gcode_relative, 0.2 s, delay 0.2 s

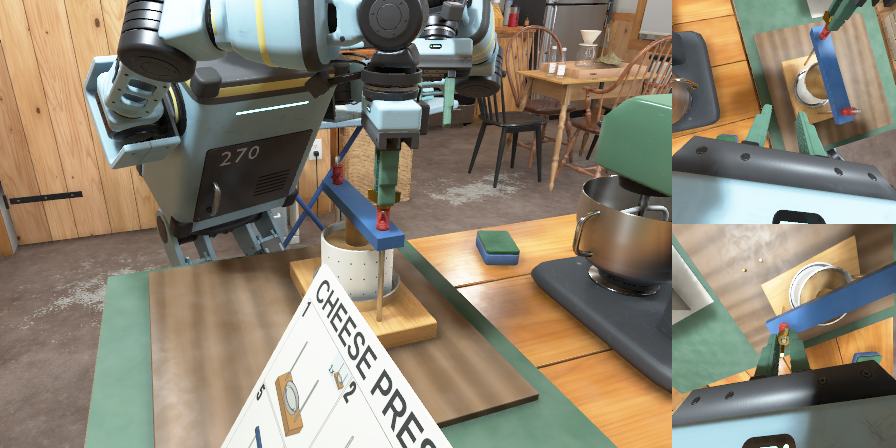R 628 -127 239, -2 -1 -100, -85 53 1, 15. L 535 62 288, 35 -36 -86, -73 -68 -1, 34. Base. Camera 1060 -555 476, -71 57 -42, 63 78 0

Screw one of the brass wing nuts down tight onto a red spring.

T1 G91 G1 X0.2 Y0.5 Z0.1 A0.0 B0.0 C0.0 S51.8
